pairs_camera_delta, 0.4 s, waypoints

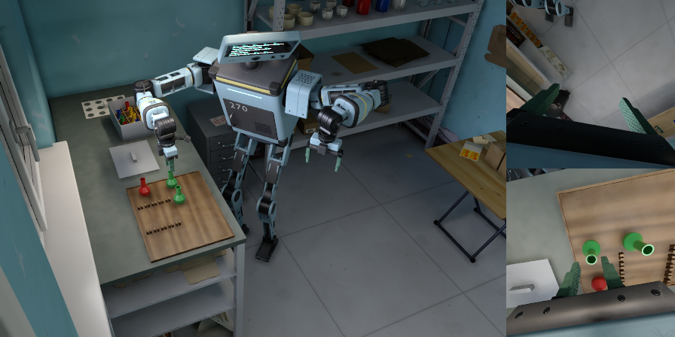R -359 -11 1956, -3 77 64, 47 58 -67, 39. L 273 -20 1786, -3 77 64, 90 30 -32, 110. Base. Camera 1376, 3 -77 -64

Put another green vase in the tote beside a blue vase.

R: position x=-2 y=+28 z=+21 | L: position x=+0 y=+0 z=+0 | base forward=+0 left=+0 turn_left=+0.0
